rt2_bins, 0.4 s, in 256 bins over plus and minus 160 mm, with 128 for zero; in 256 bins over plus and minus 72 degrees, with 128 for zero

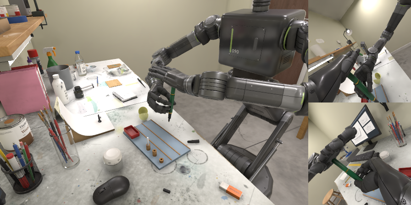R 510 -4 163, -13 97 -22, 99 15 4, 10, tips 15 32 124, 22 56 125, 3 57 124, -13 57 122, -28 54 109. L 499 -23 204, 2 -60 -80, -3 80 -60, 30, tips 56 -104 74, 26 -143 97, 4 -154 102, -18 -145 97, -40 -123 86. Base. Camera 898 478 511, -48 -73 -48, -82 57 -4

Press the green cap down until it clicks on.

0 128 128 128 128 128 128 255 128 128 128 128 128 128 128 128 128 128 128 128 128 128 128 128 127 127 128 128 128 177 128 128 128 128 128 128 128 128 128 128 128 128 128 128 128 128 128 128
